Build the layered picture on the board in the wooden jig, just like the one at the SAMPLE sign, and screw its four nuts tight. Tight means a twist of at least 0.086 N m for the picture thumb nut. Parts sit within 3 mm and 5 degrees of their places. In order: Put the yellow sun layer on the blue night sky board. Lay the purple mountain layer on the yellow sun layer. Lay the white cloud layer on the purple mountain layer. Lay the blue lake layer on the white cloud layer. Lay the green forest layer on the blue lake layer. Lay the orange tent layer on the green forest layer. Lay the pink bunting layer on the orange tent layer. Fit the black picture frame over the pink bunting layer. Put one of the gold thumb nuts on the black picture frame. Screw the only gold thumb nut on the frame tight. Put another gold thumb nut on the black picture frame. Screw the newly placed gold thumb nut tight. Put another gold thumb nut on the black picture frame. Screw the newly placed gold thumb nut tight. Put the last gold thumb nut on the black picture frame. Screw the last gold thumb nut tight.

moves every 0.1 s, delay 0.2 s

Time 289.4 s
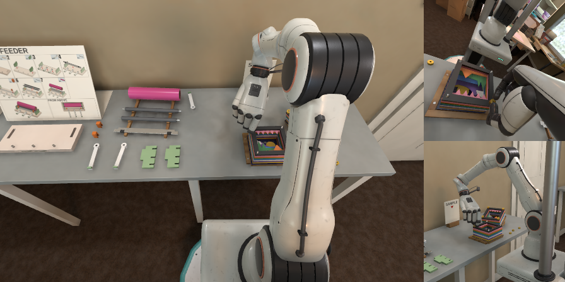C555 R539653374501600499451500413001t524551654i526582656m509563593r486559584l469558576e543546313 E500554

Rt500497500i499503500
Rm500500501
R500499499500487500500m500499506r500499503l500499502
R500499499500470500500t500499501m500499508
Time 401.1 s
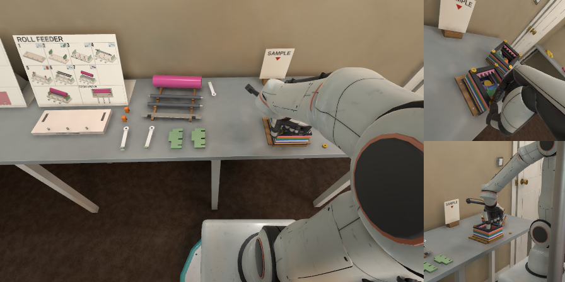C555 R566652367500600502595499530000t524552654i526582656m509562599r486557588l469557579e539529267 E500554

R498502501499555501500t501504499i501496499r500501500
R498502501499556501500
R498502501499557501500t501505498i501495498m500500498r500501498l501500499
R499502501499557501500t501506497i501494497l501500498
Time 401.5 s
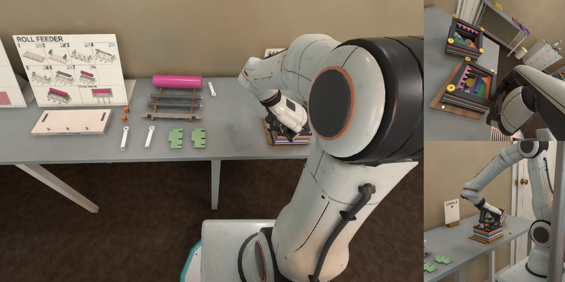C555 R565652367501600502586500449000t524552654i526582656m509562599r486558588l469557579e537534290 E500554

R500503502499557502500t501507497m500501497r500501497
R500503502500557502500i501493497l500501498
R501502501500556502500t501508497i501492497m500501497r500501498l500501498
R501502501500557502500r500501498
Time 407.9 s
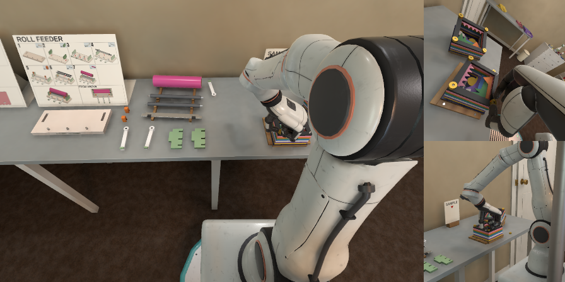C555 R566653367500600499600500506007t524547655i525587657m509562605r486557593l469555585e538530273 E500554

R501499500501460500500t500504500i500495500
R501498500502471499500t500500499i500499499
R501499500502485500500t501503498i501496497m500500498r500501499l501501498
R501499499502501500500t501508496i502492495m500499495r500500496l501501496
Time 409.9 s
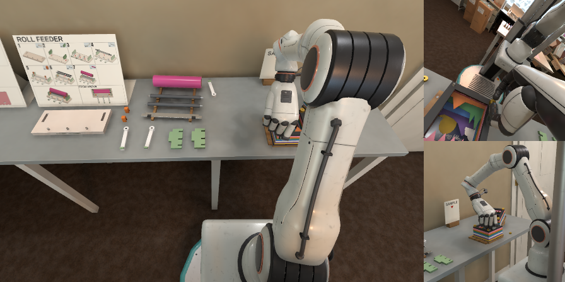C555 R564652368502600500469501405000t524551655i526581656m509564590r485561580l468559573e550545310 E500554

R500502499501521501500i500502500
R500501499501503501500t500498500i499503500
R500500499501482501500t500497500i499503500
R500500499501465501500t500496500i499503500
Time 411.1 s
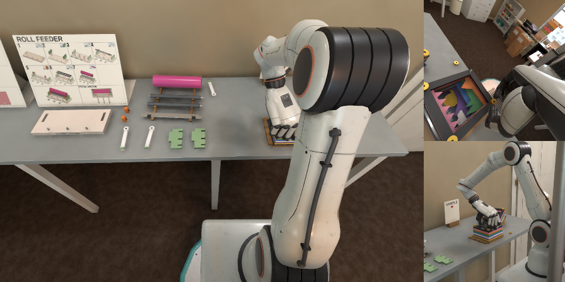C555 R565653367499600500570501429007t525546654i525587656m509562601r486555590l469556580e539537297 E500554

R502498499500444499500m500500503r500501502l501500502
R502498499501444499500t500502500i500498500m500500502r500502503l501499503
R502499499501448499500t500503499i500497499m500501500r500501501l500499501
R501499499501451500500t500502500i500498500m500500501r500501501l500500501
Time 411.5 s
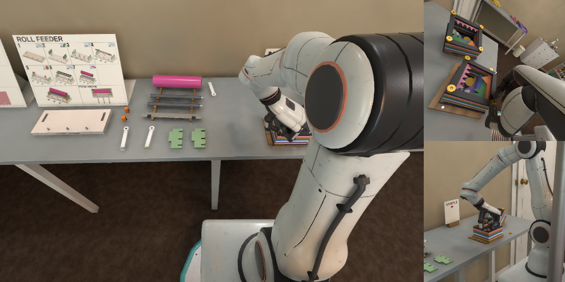C555 R566653367500600499600500507007t525547654i525587656m509562605r486556593l470556583e538530275 E500554

R502499500501458500500t500503501i501495501
R502498500502466500500t500503501m500500501
R501498500502479500500t500499500i500496500
R501499499502495500500t500502498i500498497m500500499r500500499l501500499
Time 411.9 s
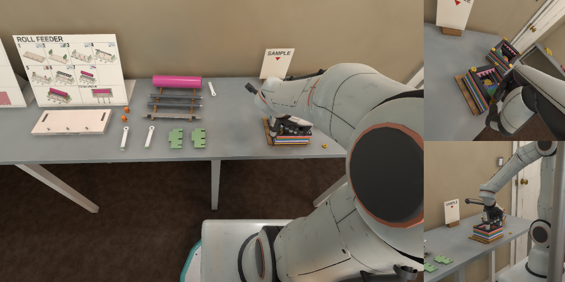C555 R567653367500600499579501562002t525549655i526583657m509562606r486557594l469556584e539529258 E500554

R500500499501512500500m500500496r500500497l501500498
R499500499501527500500t500504499i501496498m500500496r500500496l500500497
R498500499500538500500i500497500m500500496r500501496l500500497
R497500499500545500500m500500497
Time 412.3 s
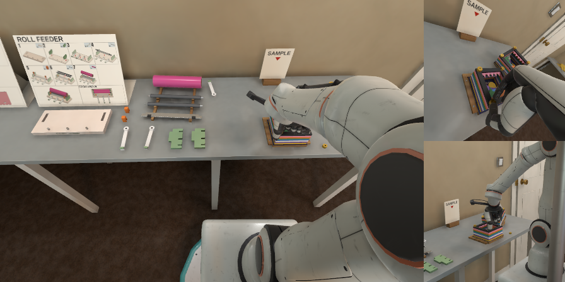C555 R567653367500600501583500555000t525551653i526582655m509562602r486557591l470556582e539529260 E500554

R497501499499550500500t500504499i500496499m500500497r500501498l501501498
R498502500499555501500t501505498i501495498m500500497r500500498
R498502501499556501500i501494498r500500497l500501498
R498502501499557501500t501506497i501493497m500500497r499501497l500501498
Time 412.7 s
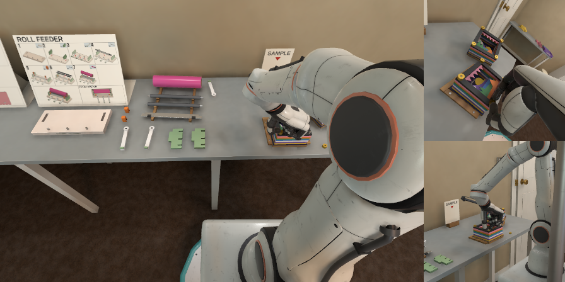C555 R566652366500600502600500494000t524551654i526582657m509562599r486558588l470557580e537531280 E500554

R498502501499557501500t501507497r499501497l500501498
R498503502499556502500m500501497r500501497l500501498
R499503502499557502500t501508496i501492496m500501497r500501497l500500497
R499503502500557502500i502491496m500501496r500501497l501501497
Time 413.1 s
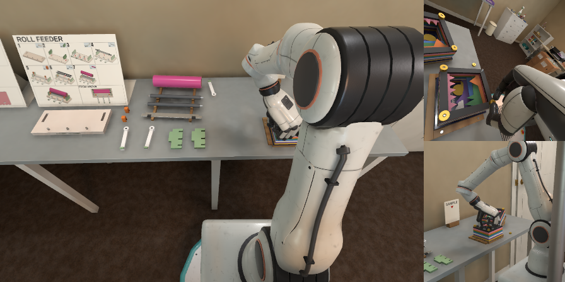C555 R565652367501600501551500414000t524551654i526582657m509562595r486559584l469558577e540539301 E500554

R500503502500557502500m500501496r500501497
R500502502501556502500l500501498
R501502501501552501500t500504499i500496499m500500501r499500500l500499500
R501502500501544502500t499500500i499500500r500499501l500499501
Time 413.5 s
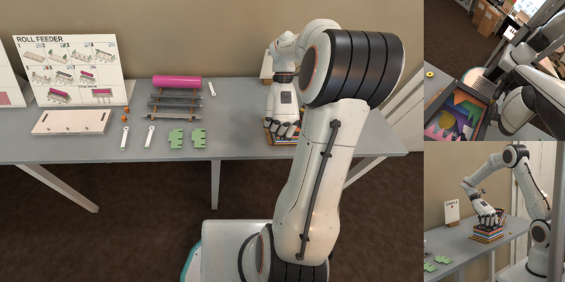C555 R564652368501600500477500403000t525551654i526582656m509564591r486560581l469559574e550545310 E500554

R501502500501529502500t500499500i500501500m500499502
Rt500498500i500503500r500500501
R500501500501502501500t501497500i500503500
Rt500497500i499503500
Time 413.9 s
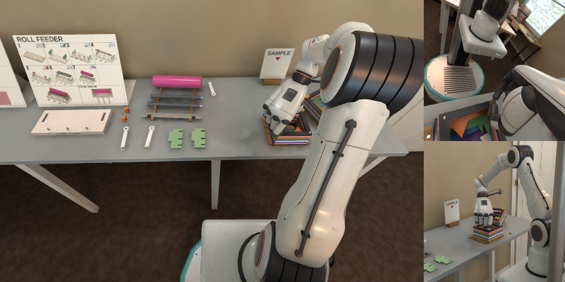C555 R564653368501600499429500429001t524550654i526582656m509563592r486559582l469558574e554544308 E500554

R500500499501499500500i499503500m500500501r500500501l500500501
R500499499501488500500m500499506r500500504l500500504
R499499499500471500500t500499501m500500508r500500505l500500504
R499499499500457500500m499500508r500500505l501498507
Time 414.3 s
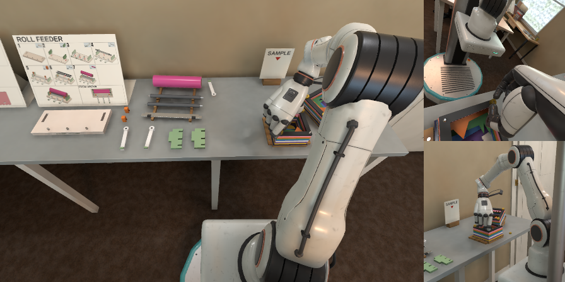C555 R564653368500600500435500424006t524547654i525587656m509562595r486559584l468558576e554544308 E500554

R499499498500448499500m499500503r500501504l501498504
R499499497499444499500m500500503r500500503l501498504
R500499497499443498500m500500503r500500503l501500502
R501499498499443498500r500499502l501500502
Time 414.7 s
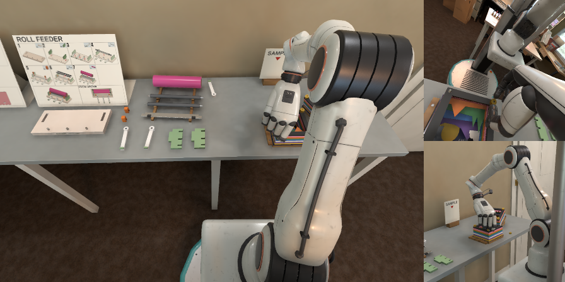C555 R564653367499600501503501400007t524546655i525587656m509562602r486560590l469556582e545543308 E500554

R500498498499444498500m500500502r500499502
R501498498500443499500i500499500m500500502
R501498498500443499500r500499501
R502498498500443498500r500499501
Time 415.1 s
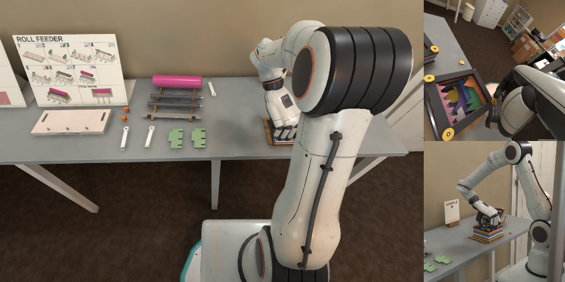C555 R565653367499600500579501438007t524546655i525587656m509562605r486558593l470556584e538536294 E500554

R502498499501444499500t500501500
R502498499501446499500t500502499i500498499
R502498499501450499500t500501500i500499500
R501499500501455499500t500504500i500495500
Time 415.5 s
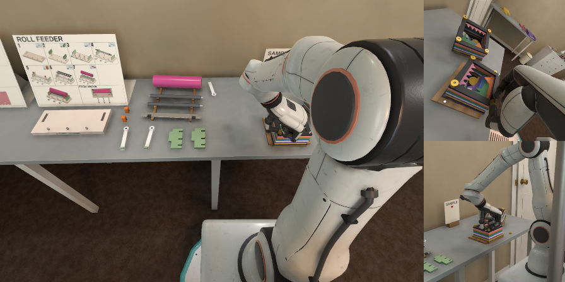C555 R566653367500600499598500519006t524547655i525587656m509561605r486557593l470556584e538529272 E500554

R502499500501462500500t500504500
R502499500502474500500t500504500i500495500
R501498500502488500500t500501499i500498499m500500499
R500499499501505500500t500502498i500498498m500500497r500500497l500500498
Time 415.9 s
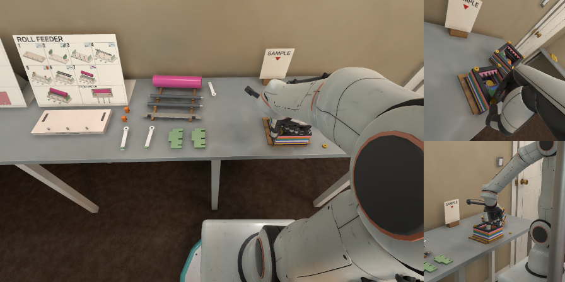C555 R567653367500600499572500569001t524550655i525583657m509561605r486557593l470556584e539529258 E500554

R499500499501521500500t501504498i501496498m500500496r500500496l500500497
R498500499500534500500m500500496l500500497
R498501499500543500500r500501498l501501498
R498501499500548500500m500500498
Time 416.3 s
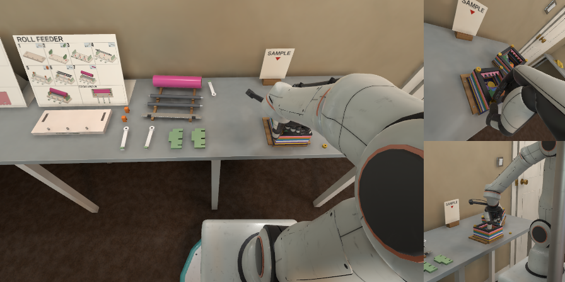C555 R566653367500600501584499554000t524551654i526583656m509562602r486557590l470556582e539529262 E500554

R498501500499552500500r500500498l500500499
R498502500499556501500t500504498i500495498m500500498l500500498
R498502501499557501500t500505498r499500498
R498502501499557501500i501494498m500501498r499501498l501501498
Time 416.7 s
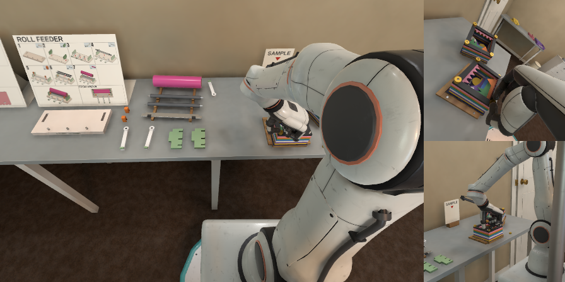C555 R565653366501600502596500470000t525551654i526582656m509562599r486558588l470556580e537532284 E500554

R498502501499557502500t501506497i501494497m500501498r500501498
R499502502499556502500
R499502502500557502500t501507497i502492496m500500498r500501498l500500498
R499502502500556502500
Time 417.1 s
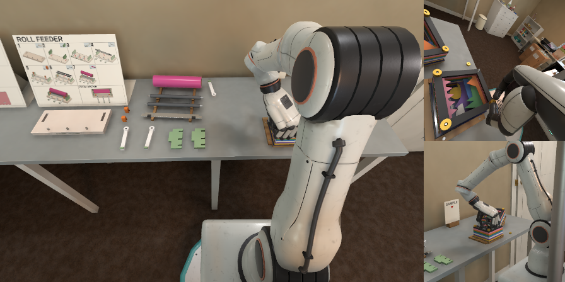C555 R565653367501600501548500412000t525551654i526582656m509563597r486558586l470557578e541540304 E500554

R500502502501557502500t500508497i501491496m500500497r499501498l500500498
R500502501501554501500t500505498i501494498m500500499r500500499l500500499
R500502500501547502500t500501500i500499500m500500501r500500501l500500501
R500501500501536502500t500499500i500501500
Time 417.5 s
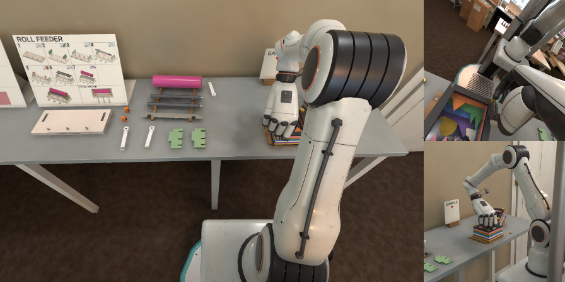C555 R564653368502600500456501410000t526551654i526582656m509563594r486559584l469558576e551545309 E500554

R500501500501518502500t500498500i500502500r500500501
R500501499501499501500t500498500i500503500
R500500499501479501500t500497500i500503500
R499499499501462500500
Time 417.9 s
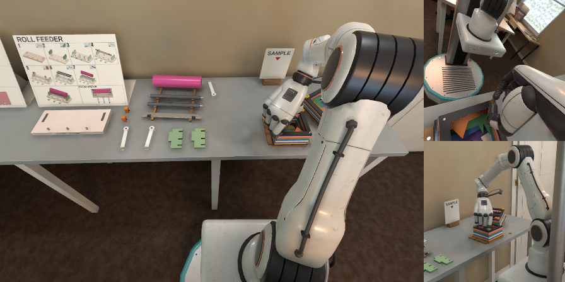C555 R564653368501600499430500429002t526550654i526584656m509563596r486559585l469557577e554544308 E500554

R499499498500451500500m500500503r500499502l501500502
R499499498499445499500t499499501m500499506r500500503
R500499498499444498500i499501501m500499507r500500503l500500502
R500499498499442498500m500500506r500500503l500500502
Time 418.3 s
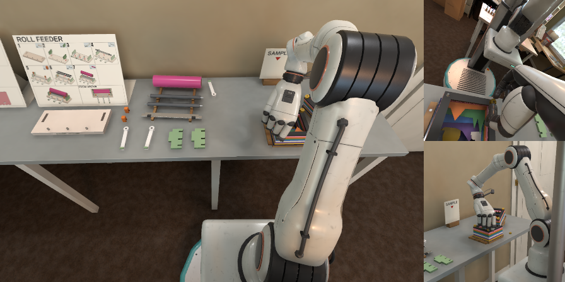C555 R564653367499600501494501400006t525547654i526586656m509562599r486558587l469557579e547544308 E500554

R501499498500443499500r500500503l500500502
R501498498500443499500r500500503l500500502
R501498498500442498500r500500503l500500502
R501498498500443498500m499500501r500499502
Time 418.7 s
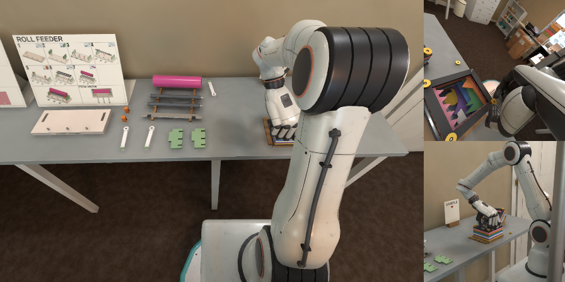C555 R565653367499600501564501424007t525547655i525587657m509562604r486559590l469557581e539536296 E500554

R502498498500443499500r500499502l501499501
R502498499501445499500t500501499i500498499l501498502
R502499499501448499500t500504498i501496498m500500499r500500499l501499501
R502499499501453500500t500504500i501496500m500500501r500500501l501499501
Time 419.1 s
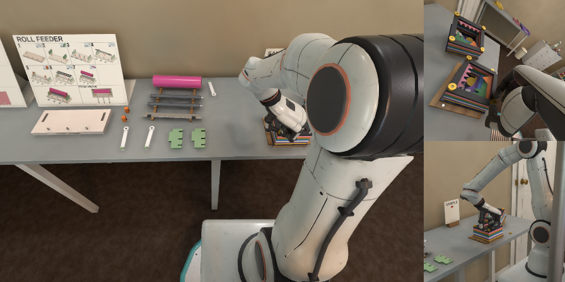C555 R566653367500600499600500501007t525547655i525587657m509562605r486558593l469557583e538530274 E500554

R502499500501459500500i500496501m500500501
R502498501502469500500t499498500i499500500m500500501r500500501
R501498500502483500500t500501499i500498498m500500498r500500498l500500499
R501499499502498500500m500500496r500500496l500501497
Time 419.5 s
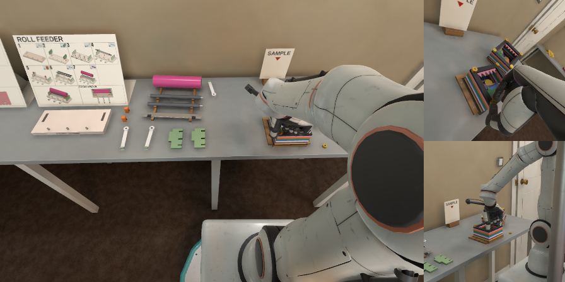C555 R567653367500600499574501567002t525549654i525584657m509562606r486557594l470555584e539529258 E500554

R500500499501515500500t500504499i500496499m500500496r500500496
R499500499500529500500i500498500m500500496r499501496l500501497
R498500499500539500500
R497501499500546500500i501497499
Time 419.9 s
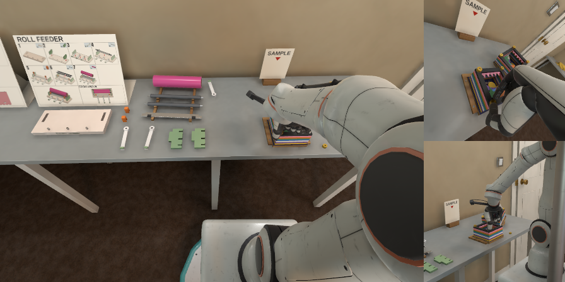C555 R567653367500600500581500558000t524550654i526582656m509562601r486557590l470556581e539529261 E500554

R497501500499552500500t501503499
R498501500499555501500i500496499m500500499
R498502501499557501500t501504498i500496498r500500499l501500499
R498502501499556501500t501505499i500495498m500500498r500500498l501500498
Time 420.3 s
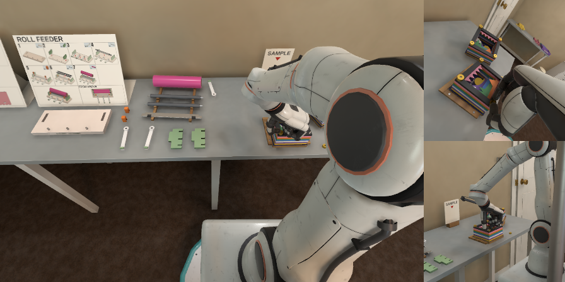C555 R566653366501600502599500489000t524551654i526582656m509562599r486558588l469557580e537531282 E500554

R498502501499557501500t501506498i501494497m500501498r500501498
R498502502499557502500i501493497m500501498r500501498l500500498
R498502502500557502500t501506497m500500498r500501498
R499502502500557502500t501507497i501491496m500500498r500501498l500501498
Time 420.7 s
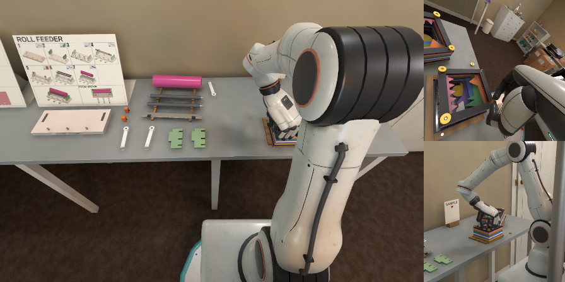C555 R565652367502600501556500417000t524551654i526583656m509562597r486558586l470557578e540539302 E500554

R499503502500556502500i502491496m500500498r500501498
R500502502501555502500t500506498i501492497
R499502502501550502500t500502499i501497499m500500501r500499500
R499502501501541502500t499500500i500501500r500499501l500499501
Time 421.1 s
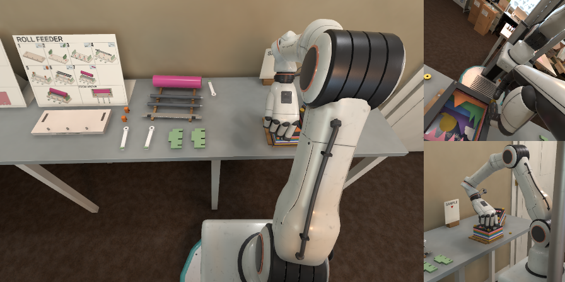C555 R564653368502600500462501407000t525551654i526583656m509563595r486559584l469558576e550545310 E500554

R499502500501525502500t500499500i500502500
Rt499498500i499503501
Rt499497500i499503500
hold
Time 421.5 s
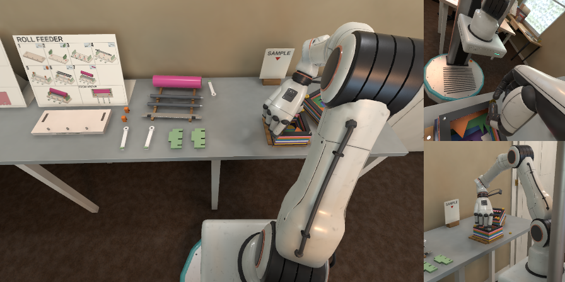C555 R564653368501600499429500430002t525550654i526584656m509563596r486558585l469557577e554544307 E500554

R500500500501500500500i500501500
Rt500499500r500500501
R500499499500492500500m500500503r500500503l501500502
R500498498500476500500m500501505r500501505l500501504
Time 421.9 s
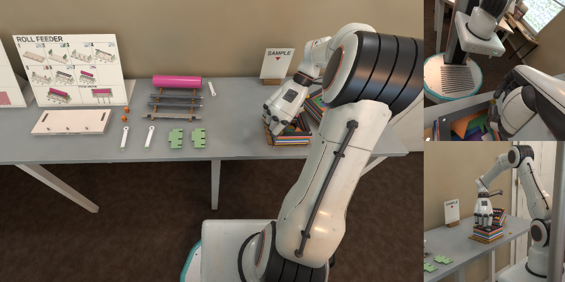C555 R564653368501600500429500429006t524547654i525586656m509563596r486558585l469557577e554544307 E500554

R500498499500462500500t500500501r500501505l500501504
R499499499500450499500m500500503r500500503l500500502
R499500498499444499500m500500503r500499502l501500502
R500499497499443499500r500499502l501499502
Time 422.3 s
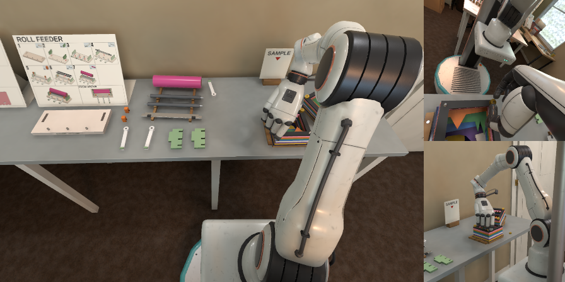C555 R564653368500600501475501403007t524547655i525586656m509563601r486559591l469558581e549544309 E500554

R500498497499443498500m500500503
R500498498500443498500r500499502
R501498498500443498500l500499501
R502498498500443498500m499499501
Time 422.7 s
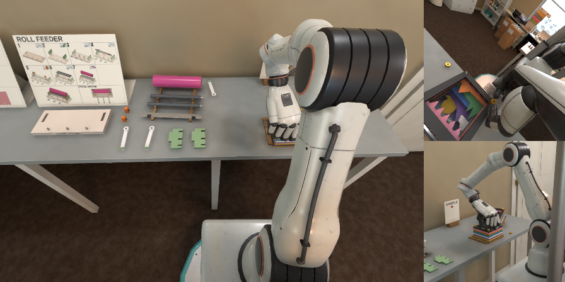C555 R564653367499600501558501419006t524547655i525586656m509563604r486558593l469557583e540538300 E500554

R502498499500444499500l501499501
R502498499500443499500
R502498499501444499500t500501500
R502499499501448499500t500504499i500497499m500500498r500500498l500500499
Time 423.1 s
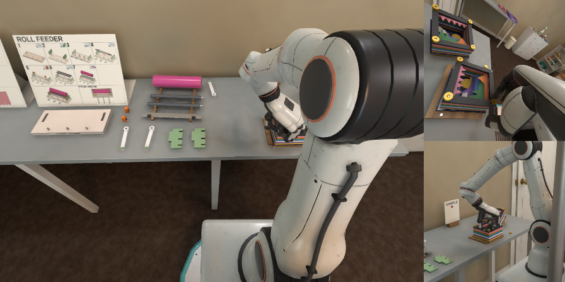C555 R566653367499600499600501492006t524547655i525586656m508562605r486557594l470555584e538531279 E500554

R502499499501454499500t500504500i500496501m500500501r499500500l500500501
R502499500501460500500t500504500i500496501m500500501l500500501
R501498500502470500500t500499500i500501500r500500501
R501498500502484500500t500502498i500498497m500501499r500500498l500500498
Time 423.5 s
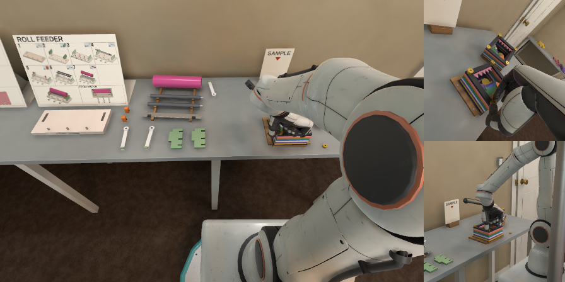C555 R566653367500600499580501560001t525550655i525584657m509561605r485557594l470555585e539529260 E500554

R501499499502500500500i500498498m500501497r500501497l501501497
R500500499501517500500t500504499i500496499m500500496r500500496l501501496
R499500499500530500500i501496499m500500496r500501496l501501497
R498500499500540500500t501504499m500500496r500501496l500500497
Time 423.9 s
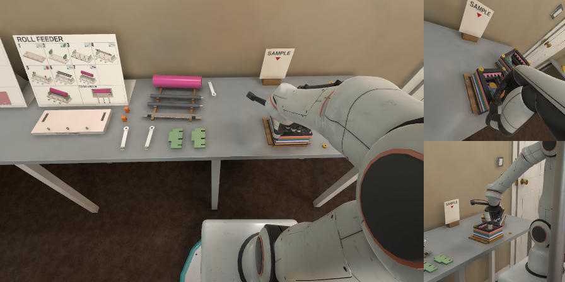C555 R567653367500600500578500562000t524551654i526583656m509562602r486557591l470556582e539529259 E500554

R498501499500546500500t501505498i501495498m500500496r500501497l500500497
R498501500499552500500t501506497i500494498m500500497r500501497l500501498
R497501500499555501500t502507497m500500497l501501498
R497501501499556501500t502508496i501493497r500501498
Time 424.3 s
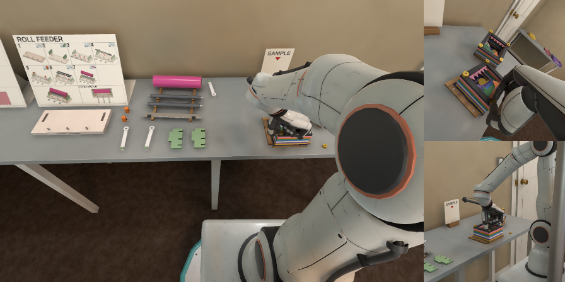C555 R566653366501600502600499509000t524551655i526582656m509562598r486558587l469557578e538530276 E500554

R498501501499557501500t502508496i502492496m500501498r500501498l500500498
R498502501499557501500t502509496i502491496m500501498r500501498
R498502502499557502500
R498502502500557502500t501510495i501490495m500500498r499501498l501501499
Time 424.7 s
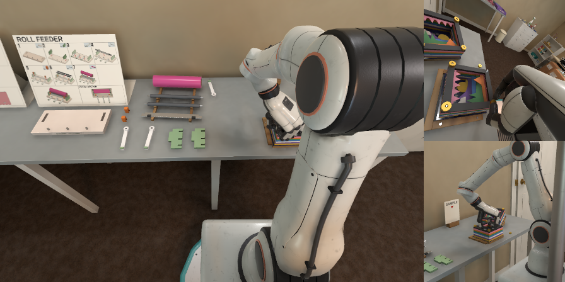C555 R565653366502600501571500430000t524551655i526583656m509563595r486559584l469558576e539537299 E500554

R499502503500556502500
R499502502501557502500t502511495i502489495m500500498r500501498l500501498
R500502502501555502500t501508496i501491496
R499502501501549502500t500503499i500497499m500500501r500499500l501500500
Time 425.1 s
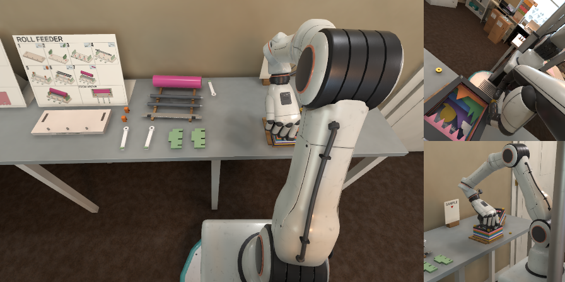C555 R564653367502600500481501402000t525551654i526583656m509563592r486560582l469559575e548544309 E500554

R499502501501539502500t499500500i500501500r500500501l501499501
R498501500501523502500t499499500i500502500m500500501
R499500500501505501500t499498500i499503501l500500501
R499500499501484501500t499497500i499503500
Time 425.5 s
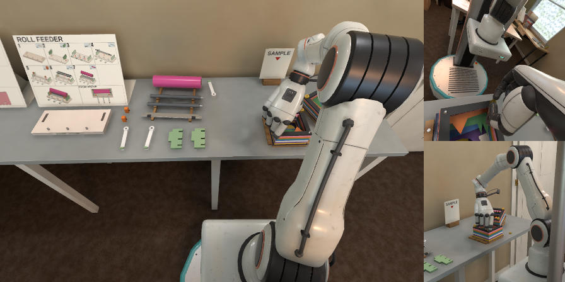C555 R564653368501600499431500427001t525551654i526583656m509563593r486560582l469558575e554544308 E500554

R499500499501467501500t500497500
R500500499501454500500
R500499498500446499500m500499505r500498504l501498503
R499499498499444499500m500499508r500498506l501498505
